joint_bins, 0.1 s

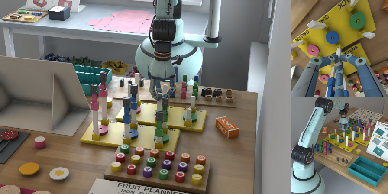R joints -9 38 76 -2 59 -17, 581 84 120, 0 -2 -100, 89 45 -1, 7, tips 0 -13 146, 9 5 145, -10 5 145. Torso joints 291. Base. Camera 1990 338 862, -87 -19 -46, -22 98 1

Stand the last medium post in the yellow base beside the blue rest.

128 129 129 128 126 128 0 128 128 128 128 128 128 128 128 128 128 128 128 128
